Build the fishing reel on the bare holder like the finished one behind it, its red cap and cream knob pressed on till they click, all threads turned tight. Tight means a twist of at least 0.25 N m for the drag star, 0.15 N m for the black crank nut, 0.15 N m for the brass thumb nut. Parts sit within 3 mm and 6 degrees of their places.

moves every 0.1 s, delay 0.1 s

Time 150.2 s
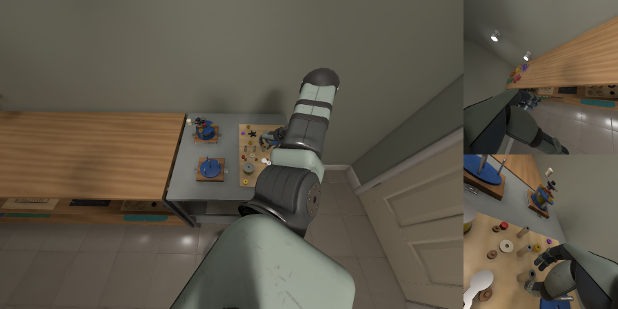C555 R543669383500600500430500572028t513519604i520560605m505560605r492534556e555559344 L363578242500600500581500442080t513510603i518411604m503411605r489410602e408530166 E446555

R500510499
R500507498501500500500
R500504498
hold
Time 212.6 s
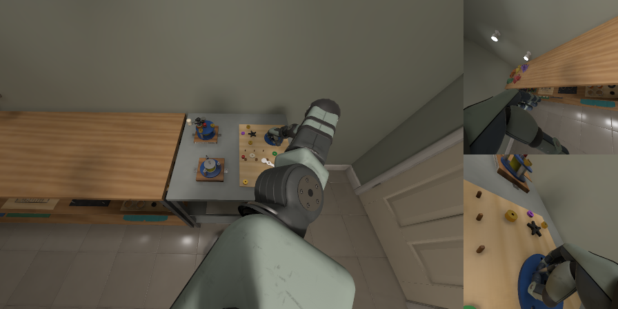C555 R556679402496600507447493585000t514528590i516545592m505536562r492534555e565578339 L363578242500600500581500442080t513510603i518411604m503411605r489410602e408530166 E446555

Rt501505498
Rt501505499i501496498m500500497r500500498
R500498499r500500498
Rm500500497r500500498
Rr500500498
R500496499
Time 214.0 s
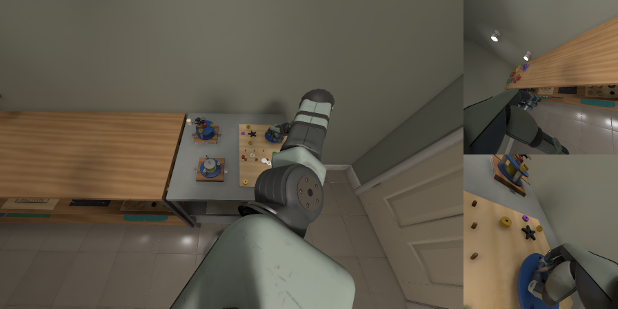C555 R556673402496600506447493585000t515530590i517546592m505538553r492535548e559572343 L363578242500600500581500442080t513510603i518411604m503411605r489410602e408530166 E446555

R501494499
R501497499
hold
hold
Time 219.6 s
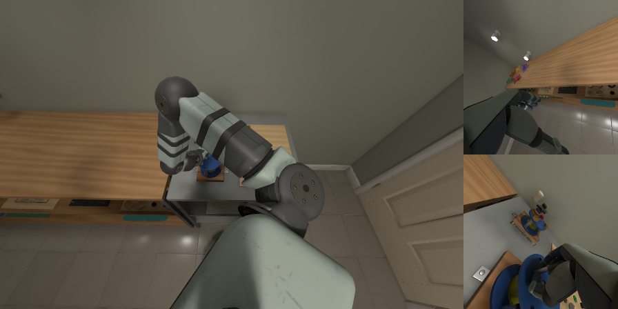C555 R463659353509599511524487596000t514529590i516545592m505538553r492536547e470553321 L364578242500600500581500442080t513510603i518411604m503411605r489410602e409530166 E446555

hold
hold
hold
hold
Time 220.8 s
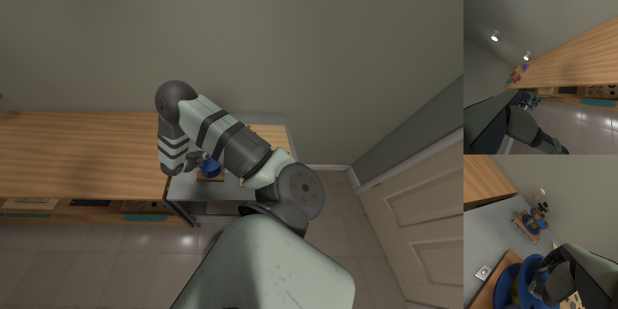C555 R463660353509599511525487596000t514529590i516545592m505538553r492536547e469554321 L364578242500600500581500442080t513510603i518411604m503411605r489410602e409530166 E446555

hold
R501500500
hold
hold
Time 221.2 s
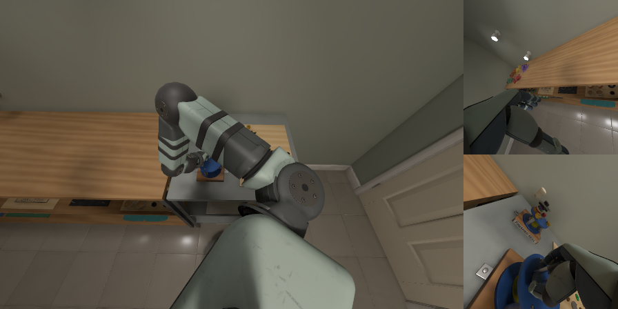C555 R463662353509599511525487596000t514529590i516545592m505538553r492536547e469555321 L364578242500600500581500442080t513510603i518411604m503411605r489410602e409530166 E446555

R501500500
R501501500t500504499i501495497
R501503500
R501504500
R501505500
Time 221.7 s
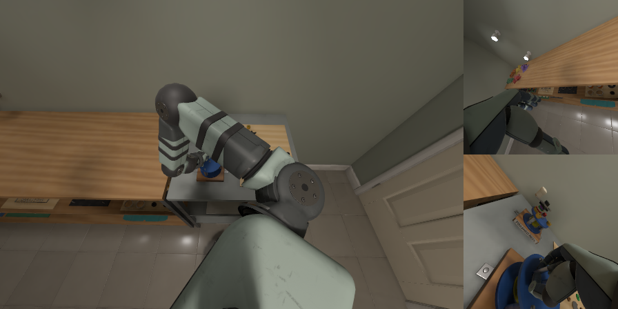C555 R463662353509599511525487596000t514529590i516545592m505538553r492536547e468556321 L364578242500600500581500442080t513510603i518411604m503411605r489410602e409530166 E446555

R501504500
hold
hold
R502500499t500503499i501496498
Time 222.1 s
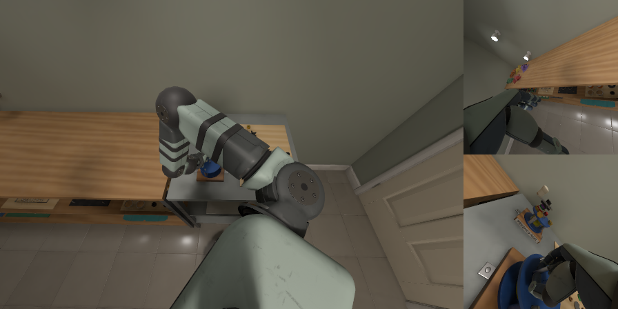C555 R463664353509599511525487596000t514529590i516545591m505538553r492536547e468558321 L364578242500600500581500442080t513510603i518411604m503411605r489410602e409530166 E446555

Rt500501499i500499499
Rt500499500i500501500
hold
R501500500t500499500i500501500
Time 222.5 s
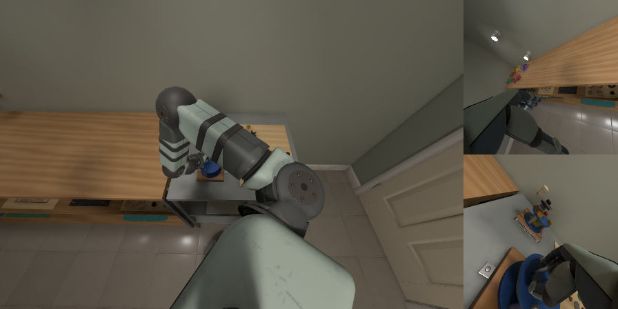C555 R463664353509599511525487596001t514528590i516546592m505538553r492536547e468558321 L364578242500600500581500442080t513510603i518411604m503411605r489410602e409530166 E446555

Rt500499500i500501500
Rt500496500i499503500
Rt500493500i499508499m500499503r500499502
Rt500495500i499508500m500499506r500498505
Rt500498500m500499506r500498505
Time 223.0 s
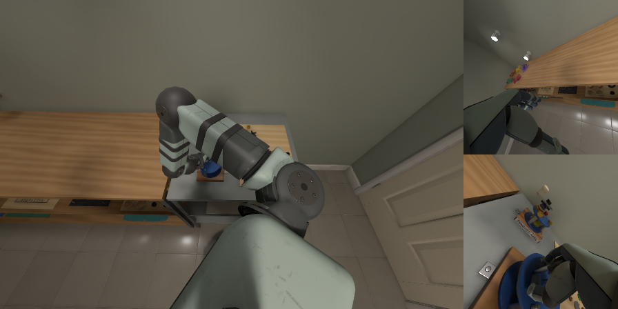C555 R463664353509599511525487596007t514524590i515550592m505537553r492536547e468558321 L364578242500600500581500442080t513510603i518411604m503411605r489410602e409530166 E446555

Rt500501500m500500505r500499505
Rm500500504r500500504
Rr500500503
hold
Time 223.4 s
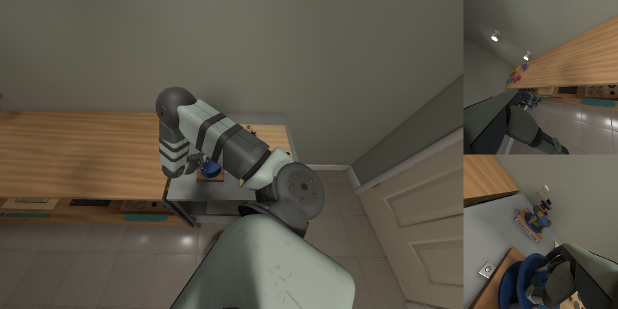C555 R463664353509599511525487596010t514523590i514555592m505536561r492534553e468558321 L364578242500600500581500442080t513510603i518411604m503411605r489410602e409530166 E446555

Rr500500501
hold
R502497500
R503493500
R503484500
R503476499
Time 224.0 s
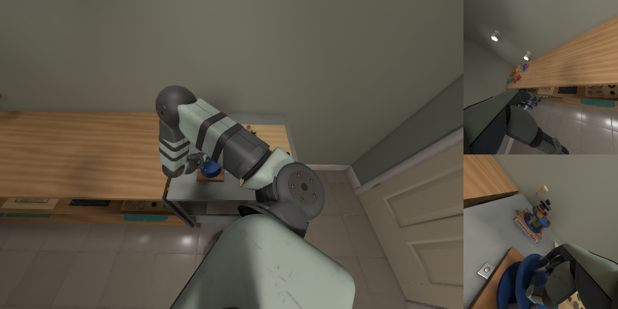C555 R464663353509599511525487596010t514523590i514556592m505536562r492534555e468557321 L364578242500600500581500442080t513510603i518411604m503411605r489410602e409530166 E446555

R502470500
R501469500
R501475500e510481500
R501483500
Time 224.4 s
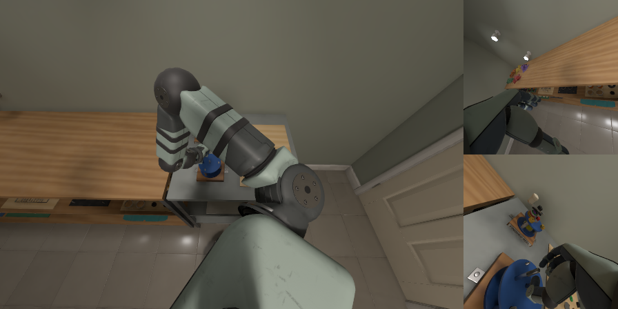C555 R464652353509599511525487596010t514523590i514556592m505536562r492534555e472546321 L364578242500600500581500442080t513510603i518411604m503411605r489410602e409530166 E446555

hold
R501497500
hold
hold
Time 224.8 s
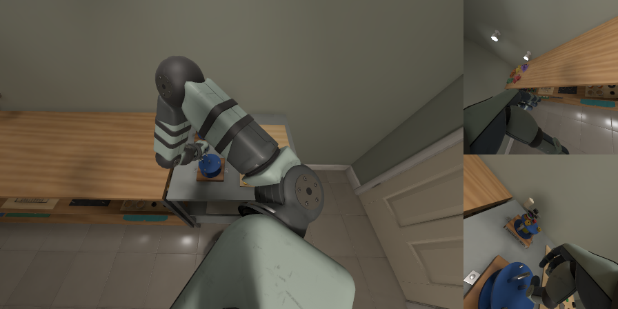C555 R464647353509599511525487596010t514523590i514556592m505536562r492534555e474543321 L364578242500600500582500442080t513510603i518411604m503411605r489410602e409530166 E446555

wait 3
Rt500499501i500501501m500500501
Rt501494507i499508508m499501510
Rt500482514i501520514m499508528
Rt501474512i504528510m499532539
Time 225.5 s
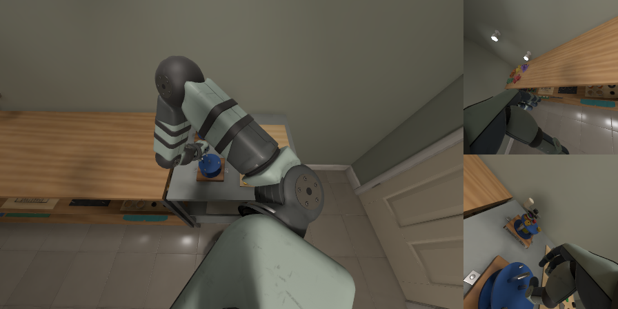C555 R464647353509599511525487596016t515520595i514561598m505536568r492534555e474543321 L364578242500600500581500442080t513510603i518411604m503411605r489410602e409530166 E446555

Rt499474506i503523503m501551531
Rt498484500i505511499m501541514
Rt498492498i503505499m501525502
Rt499497499
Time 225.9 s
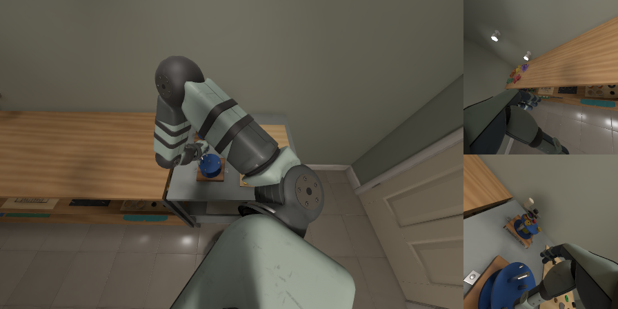C555 R464647353509599511525487596080t513491604i519587605m505583605r492534555e474543321 L364578242500600500581500442080t513510603i518411604m503411605r489410602e409530166 E446555

hold
hold
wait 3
R505500503500498501500t500503501i500493501m500497500
R511500507500495501500t500506501i500490501m500493500
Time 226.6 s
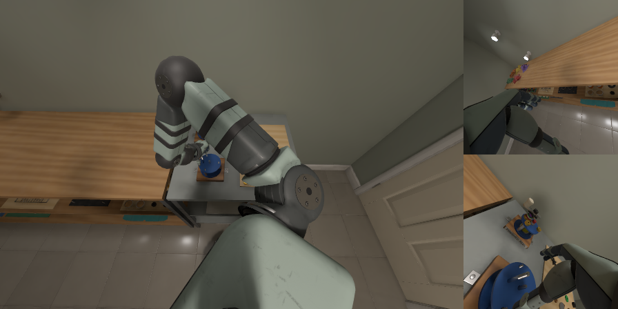C555 R464647353509599511525487596080t513490603i520590604m505589605r492534555e474543321 L364578242500600500581500442080t513510603i518411604m503411605r489410602e409530166 E446555

R522500515499490501500t500510501i500489501m500490500
R532501522498484501500t500511500i500490500m500489500
R541504528497479501500t500511500i500489500m500489500
R546507531497477502500t500511500i500489500m500489500
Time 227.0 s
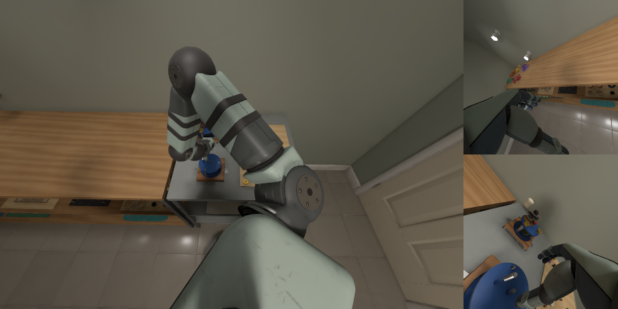C555 R472648359506599511511489599066t513499605i520577605m505579605r492534555e482540327 L364578242500600500581500442080t513510603i518411604m503411605r489410602e409530167 E446555

R544509529497478502500t500511500i500495500m500489500e566495532
R540510527498479501500t500505500i500495500m500495500e564497523
R537511526498480500500t500504500i500496500m500495500
R537514526498480501500t500503500
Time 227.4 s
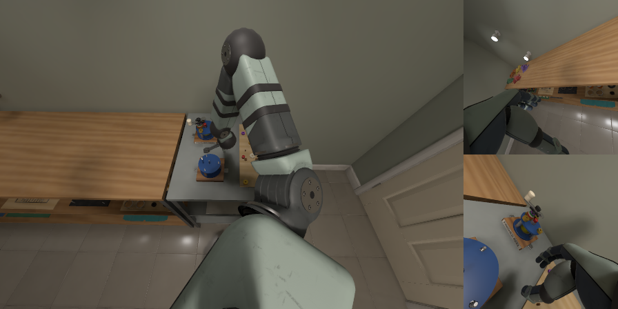C555 R489651370502600508481492598043t513511605i520567605m505567605r492534555e507538340 L364578242500600500581500442080t513510603i518411604m503411605r489410602e408530166 E446555

R538516526498479501500t500503500i500499500
R540518529498477500500t500501500
R542518530498476500500t500501500i500499500m500499500
R542519530497475500500t500501500i500499500
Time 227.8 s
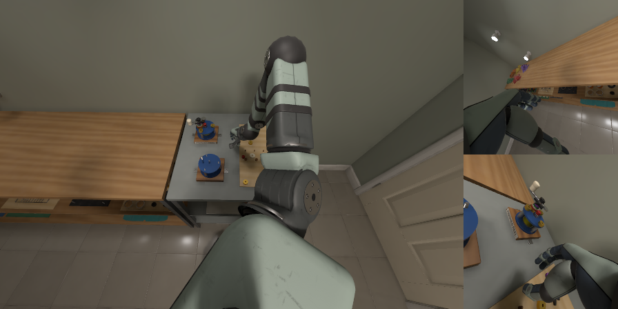C555 R505658382500600505453495588037t513514605i520564605m505564605r492534555e530544345 L363578242500600500581500442080t513510603i518411604m503411605r489410602e408530166 E446555

R540519529498477500500
R535520524498480500500e529539504
R527520518499485500500m500501500e529536500
R516516510500492500500i500501500
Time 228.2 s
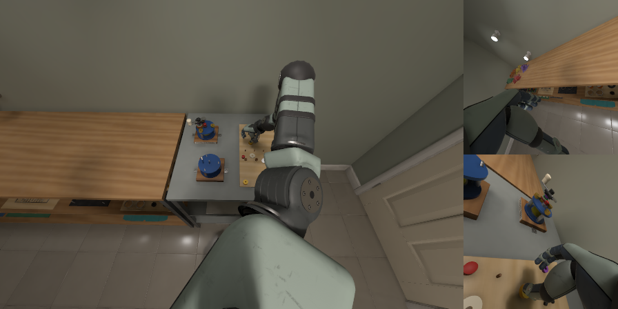C555 R521667394499600501427499568036t513515605i520563605m505563605r492534555e542559348 L363578242500600500581500442080t513510603i518411604m503411605r489410602e408530166 E446555

R507510504500497500500
R501504500
hold
hold
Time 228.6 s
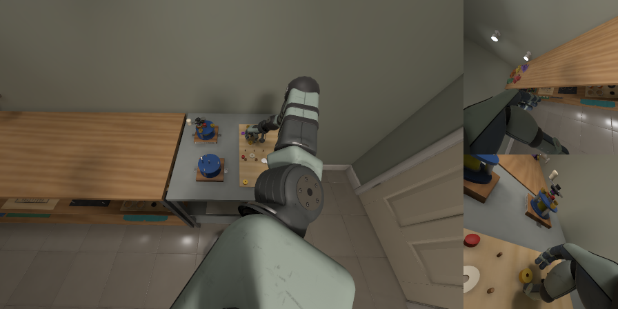C555 R525672397499600500422499562036t513515605i520564605m505564605r492534555e547567348 L363578242500600500581500442080t513510603i518411604m503411605r489410602e408530166 E446555

hold
hold
hold
R499499498
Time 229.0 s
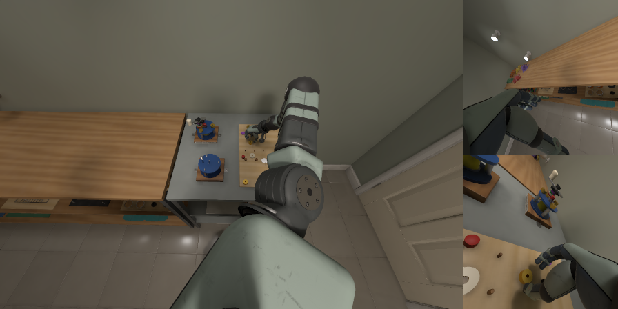C555 R525672397499600500422499563037t513515605i520564605m505564605r492534555e547567348 L363578242500600500582500442080t513510603i518411604m503411605r489410602e408530166 E446555

R499498497
hold
hold
hold
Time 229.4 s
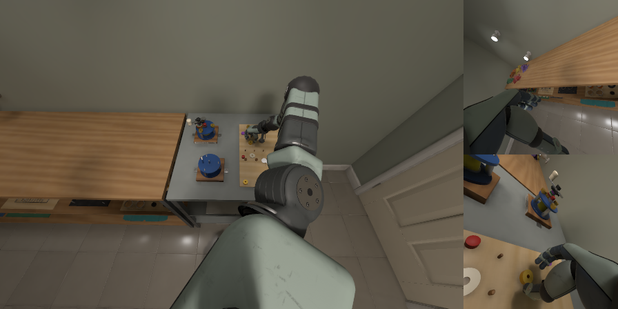C555 R525672397499600500422499563037t513515605i520564605m505564605r492534555e547566348 L363578242500600500581500442080t513510603i518411604m503411605r489410602e408530166 E446555

hold
hold
R500499499
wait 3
R501501499
R501504499
R501509498
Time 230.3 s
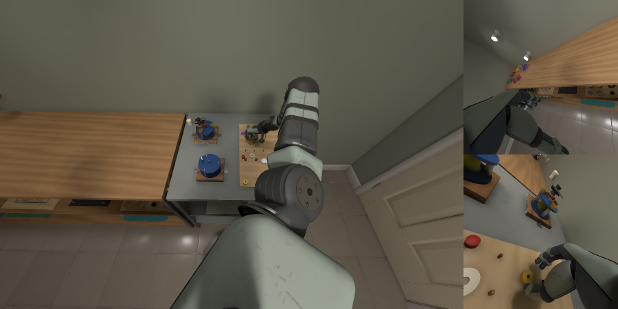C555 R525673397499600500422499563037t513515605i520564605m505564605r492534555e547567348 L363578242500600500581500442080t513510603i518411604m503411605r489410602e408530166 E446555

R500512498
R500511499
R500508499
hold
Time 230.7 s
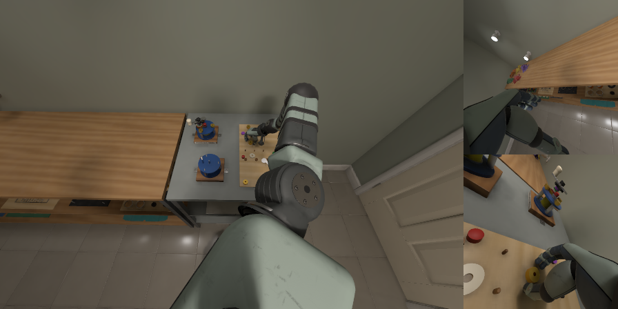C555 R525677397499600500422499563037t513515605i520564605m505564605r492534555e549571347 L363578242500600500581500442080t513510603i518411604m503411605r489410602e408530166 E446555

R500500499
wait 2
Rt500502500i500498500m500498500
Rt500505500i500495500m500495500
Rt500505500i500495500m500495500
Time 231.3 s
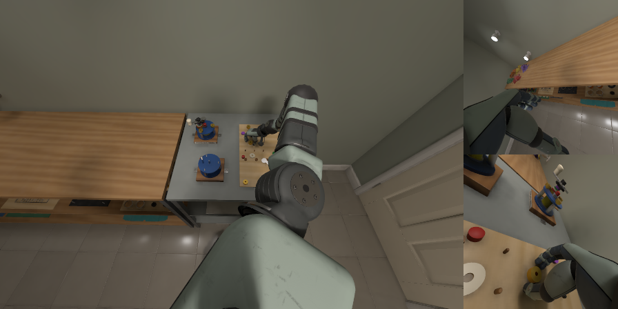C555 R525678397499600500422499563035t513516605i520563605m505563605r492534555e549572347 L363578242500600500582500442080t513510603i518411604m503411605r489410602e408530166 E446555

Rt500505500i500495500m500495500
Rt500504500i500495500m500495500
Rt500504500i500495500m500495500
Rt500505500i500494500m500495500
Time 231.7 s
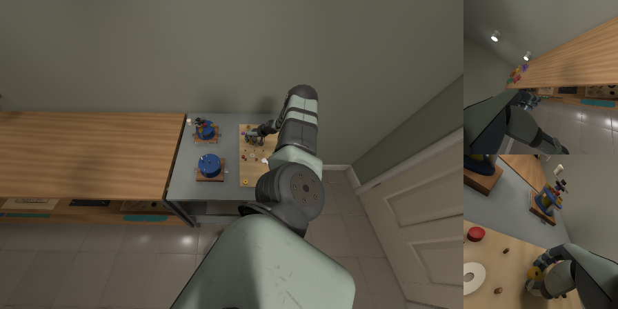C555 R525678397499600500422499563022t513521605i520556606m505556605r492534555e549572347 L363578242500600500581500442080t513510603i518411604m503411605r489410602e408530166 E446555

Rt500505500i500494500m500495500
Rt500499500i500500499m500495500
Rt500505499i500497499m500499499
Rt501510497i499496498m500498498r500500498
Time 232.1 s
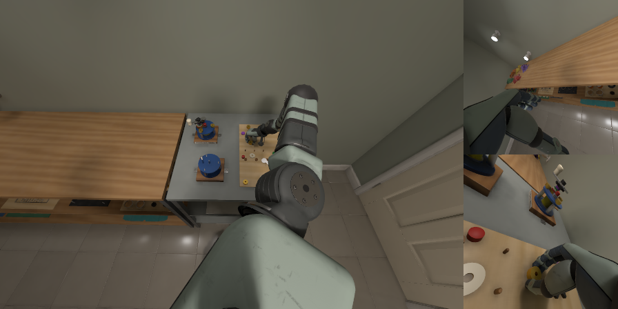C555 R525678397499600500422499563019t513521605i520554606m505552606r492534555e549572347 L363578242500600500581500442080t513510603i518411604m503411605r489410602e408530166 E446555

hold
Rt501507498r500500497
hold
Rr500500498
Rr500500498
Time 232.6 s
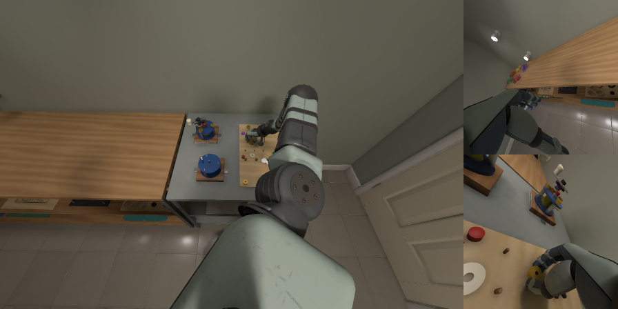C555 R525678397499600500422499563018t513523604i520554605m505553605r492534552e549572347 L363578242500600500581500442080t513510603i518411604m503411605r489410602e408530166 E446555

Rt501507498r500500498
Rr500501498
R500494498t501508498
R499488498500499499500r500501499
R492479495500497500500i500495499m500497499r500501499
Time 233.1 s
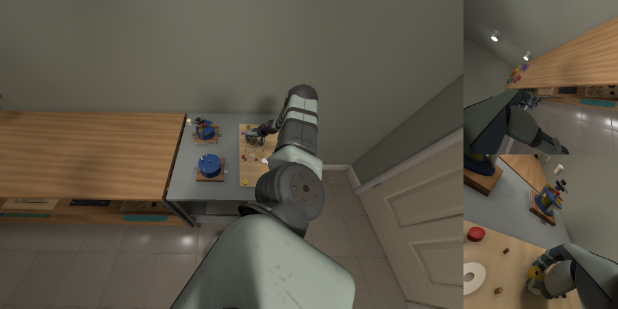C555 R525678397499600500422499563018t513523604i520554605m505553605r492534549e549572347 L363578242500600500581500442080t513510603i518411604m503411605r489410602e408530166 E446555

R484472490500495500500
R472471483500492500500r500501499
R462474477500488500500
R457478473500486500500t501509498
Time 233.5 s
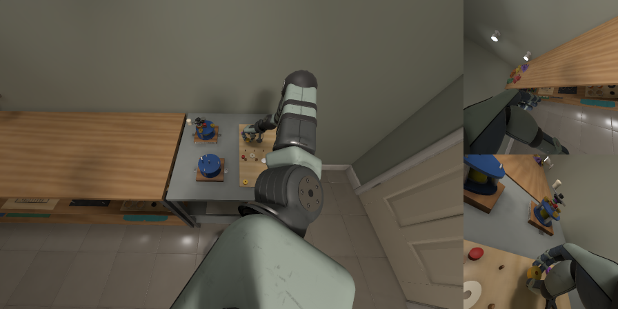C555 R518668393500600501418499557018t513523604i520554605m505553605r492536548e543561348 L363578242500600500582500442080t513510603i518411604m503411605r489410602e408530166 E446555

R455479473500486500500r500500499
R454480473500486500500
R454481472500485500500e475481496
R454483472500485500500
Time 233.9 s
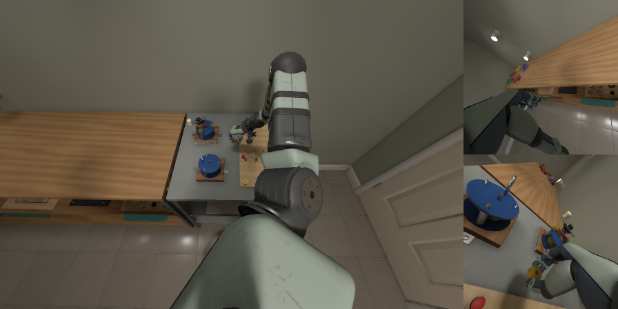C555 R500659383500600501408500539017t513523604i520554605m505553605r492536547e531550347 L363578242500600500582500442080t513510603i518411604m503411605r489410602e408530166 E446555

R453485472500485501500
R453489471499485501500
R454493472499486500500
R458498475500487500500
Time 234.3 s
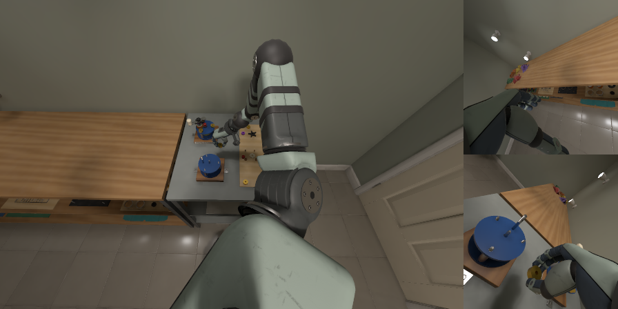C555 R480654371499600501402499519017t513523604i520554605m505553605r492536547e520544345 L364578242500600500581500442080t513510603i518411604m503411605r489410602e408530166 E446555

R465503479500489500500
R479507486500493500500
R490508493500497501500
R498505498500499501500
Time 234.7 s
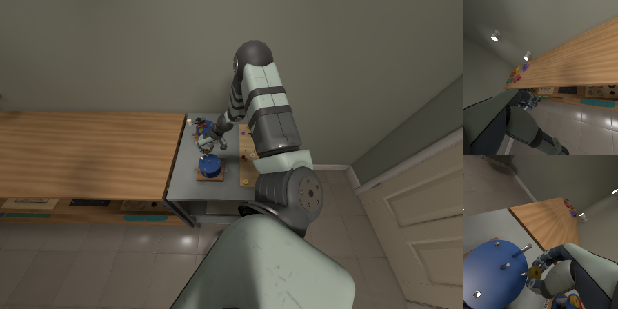C555 R466655363500600500400500503017t513523604i521554605m505553605r492536547e510545344 L364578242500600500581500442080t513510603i518411604m503411605r489410602e409530166 E446555

hold
hold
hold
R500499499
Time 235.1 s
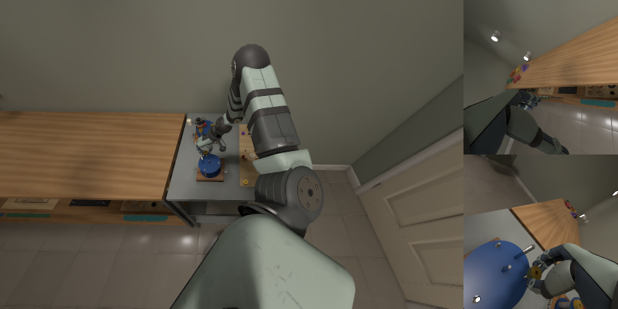C555 R465656362499600500400499502017t513523604i521554605m505553605r492536547e509546344 L364578242500600500581500442080t513510603i518411604m503411605r489410602e408530166 E446555

hold
Rt502508498i498494498
hold
hold
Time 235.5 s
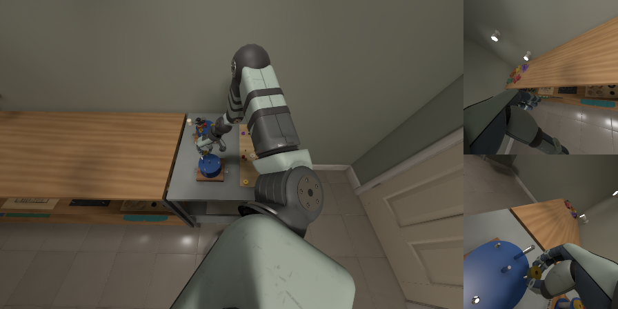C555 R465656362499600500400499502017t513523604i520554605m505553605r492536547e509547345 L364578242500600500581500442080t513510603i518411604m503411605r489410602e409530166 E446555

hold
R502501500499499501500
R503502501497499501500
R503503500
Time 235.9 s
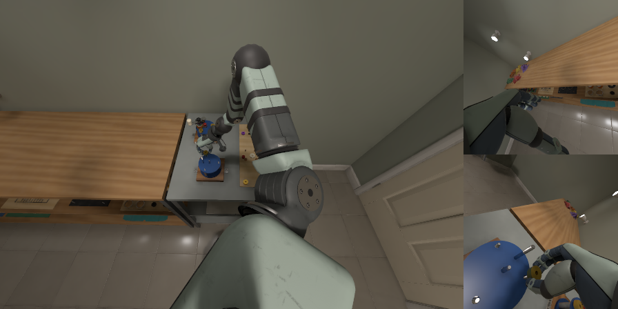C555 R465657363499600500400499502017t514523604i519554605m505553605r492536547e510547345 L364578242500600500581500442080t513510603i518411604m503411605r489410602e409530166 E446555

R501503500
hold
hold
hold
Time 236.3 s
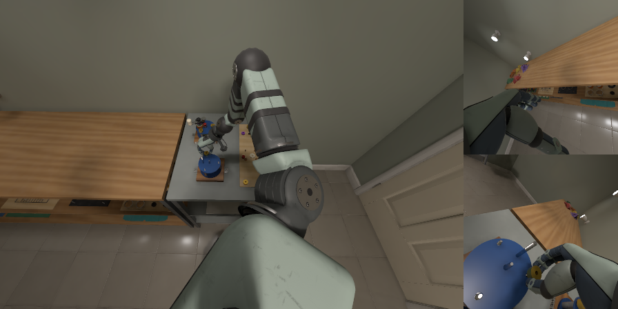C555 R465658363498600497400498501017t514523604i519554605m505553605r492536547e510549345 L364578242500600500581500442080t513510603i518411604m503411605r489410602e408530166 E446555

hold
hold
Rt500509498i500494499m500497499
hold
hold
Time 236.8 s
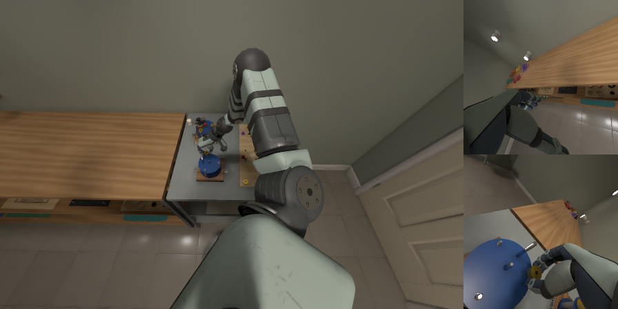C555 R465658363498600497400498501017t513523604i520554606m505553605r492536547e510549346 L364578242500600500581500442080t513510603i518411604m503411605r489410602e408530166 E446555

R500499499
hold
R500500499
R501501499
R501503499
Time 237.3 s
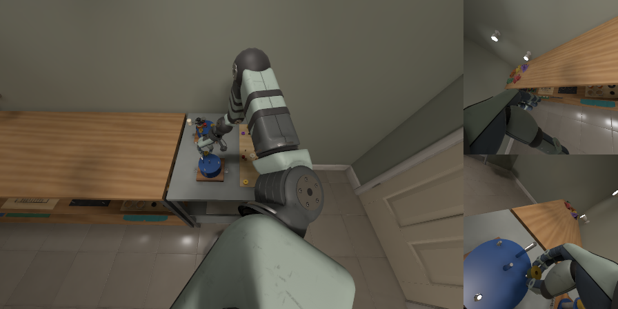C555 R465658363498600497400498501017t513523604i520554606m505553605r492536547e510549346 L364578242500600500581500442080t513510603i518411604m503411605r489410602e408530166 E446555

R500505499
R500505499
R501504499
hold
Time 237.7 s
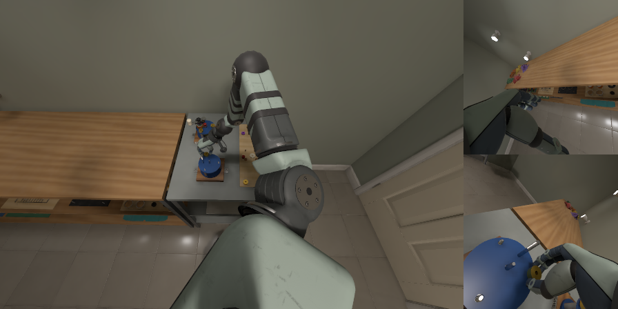C555 R465660363498600497400498501017t513523604i520554606m505553605r492536547e510551346 L364578242500600500581500442080t513510603i518411604m503411605r489410602e408530166 E446555

hold
R499500499t501507499i499496499m500498499
R497500499501499499500t500502500i500499500m500499500
R496500499t500500499i500501500m500501500
